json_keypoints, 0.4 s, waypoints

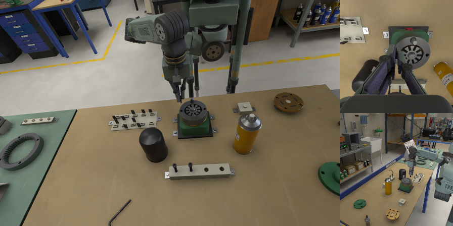R 582 -87 162, 0 -1 -100, -21 98 -1, 3. Base. Camera 1030 45 600, -61 -26 -75, -22 96 -15
{"arm": {"points": [582.4, -85.7, 282.0, 584.6, -98.0, 162.1, 579.8, -75.4, 161.9]}, "base": [0.0, 0.0, 0.000]}

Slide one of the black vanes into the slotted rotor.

{"arm": {"points": [578.3, -52.8, 269.8, 583.2, -61.8, 149.8, 573.4, -44.4, 149.8]}, "base": [0.0, -0.2, 0.000]}
